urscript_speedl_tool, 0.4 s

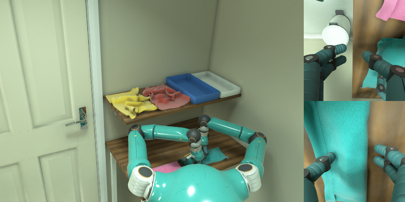R 324 1046 1355, 0 100 0, -45 0 89, 67, tips 0 -42 146, 12 42 147, -12 42 147. L 290 1010 1191, 23 97 12, -46 -1 89, 27, tips 0 23 145, 12 -22 147, -12 -22 147. Base. Camera 1069, 2 46 89, 100 -4 0

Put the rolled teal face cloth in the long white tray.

speedl(in_tool([0.000, 0.001, 0.010, 0.00, 0.00, 0.00]), a=5) # right
rq_move(122) # right
set_thumb([0.000, 0.004, 0.000]) # right
set_index([0.000, -0.004, 0.000]) # right
set_middle([0.000, -0.004, 0.000]) # right
speedl(in_tool([0.000, 0.000, 0.000, 0.00, 0.00, 0.00]), a=5) # left
rq_move(200) # left
set_thumb([0.000, 0.000, 0.000]) # left
set_index([0.000, 0.000, 0.000]) # left
set_middle([0.000, 0.000, 0.000]) # left
set_base([0.000, 0.000, 0.000])
